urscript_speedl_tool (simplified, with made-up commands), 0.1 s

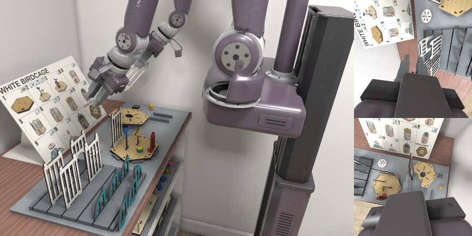R -132 329 1077, -63 77 6, -8 -14 99, 3. L -221 343 763, -54 82 21, 66 57 -49, 20. Base. Camera 625, 2 46 89, 100 -4 0

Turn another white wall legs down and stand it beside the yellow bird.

right: speedl(in_tool([0.030, -0.060, -0.008, 0.19, -0.61, 0.00]), a=5)
right: rq_move(255)
left: speedl(in_tool([-0.146, 0.029, 0.092, -0.67, -0.03, -0.30]), a=5)
left: rq_move(200)
set_base([0.000, 0.000, 0.00])
